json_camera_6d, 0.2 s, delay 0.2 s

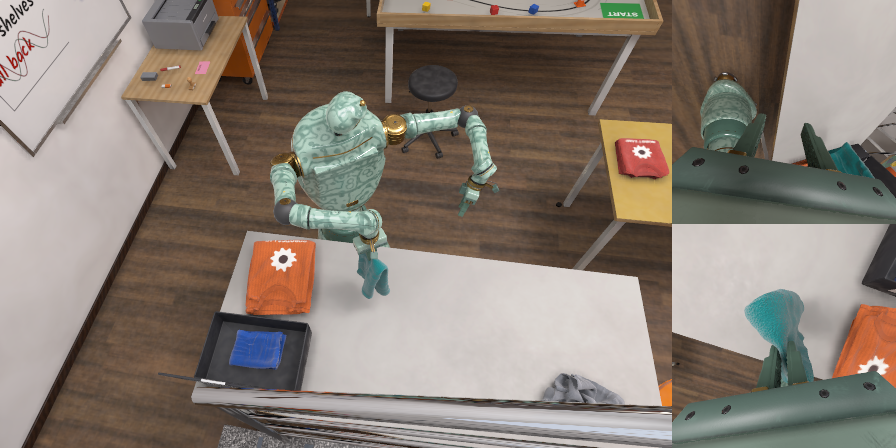R 131 118 1590, 12 60 79, -93 36 -13, 9. L 520 -61 1790, -23 73 64, -27 59 -76, 50. Base. Camera 1766, -9 -53 -85
{"right": {"position": [0.131, 0.118, 1.590], "rotation": [0.358, 0.718, -0.597, -0.926, 0.357, -0.126], "gripper": 0.009}, "left": {"position": [0.520, -0.061, 1.790], "rotation": [0.936, 0.346, -0.064, -0.270, 0.588, -0.762], "gripper": 0.050}, "base": [0.000, 0.000, 0.000]}

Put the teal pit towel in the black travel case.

{"right": {"position": [0.132, 0.118, 1.590], "rotation": [0.364, 0.715, -0.597, -0.923, 0.362, -0.130], "gripper": 0.006}, "left": {"position": [0.521, -0.060, 1.790], "rotation": [0.936, 0.346, -0.064, -0.270, 0.589, -0.762], "gripper": 0.050}, "base": [-0.003, -0.039, 0.071]}
